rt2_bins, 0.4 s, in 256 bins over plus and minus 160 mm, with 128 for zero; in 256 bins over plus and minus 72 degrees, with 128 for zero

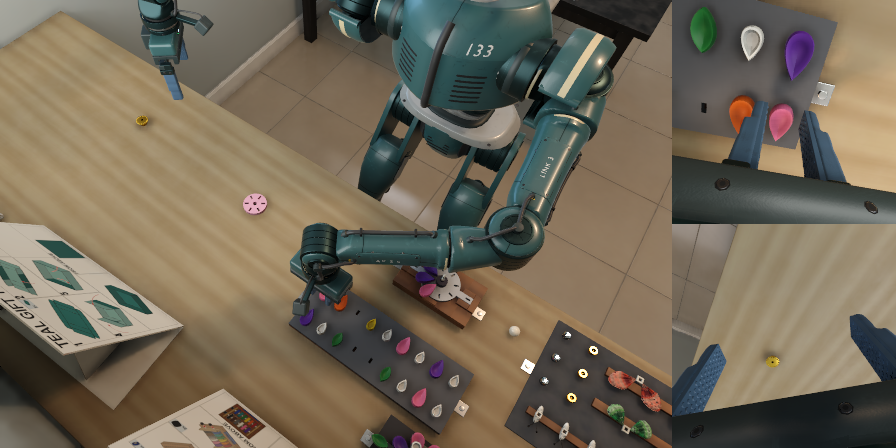R 360 -481 216, 1 0 -100, 76 65 1, 110. L 529 25 51, 0 -1 -100, 1 -100 1, 29. Base. Camera 806 255 962, -40 -29 -87, -59 81 1

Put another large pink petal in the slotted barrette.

0 128 128 128 128 128 128 0 128 128 123 128 128 128 188 128 128 128
